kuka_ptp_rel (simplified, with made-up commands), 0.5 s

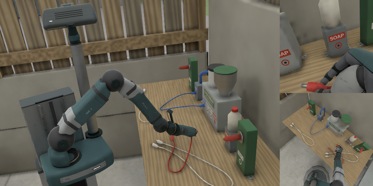R joints -84 46 105 -27 69, 93 669 898, -50 60 -62, 81 58 -10, 4, tips 15 33 124, 16 59 125, 6 45 63. Torso joints 624. Base. Camera 1192 -109 1780, -83 37 -42, 45 88 -11

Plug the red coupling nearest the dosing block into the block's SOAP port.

PTP_REL {A1 1.84, A2 -0.49, A3 -2.75, A4 10.08, A5 16.68}
GRIP(0.0)
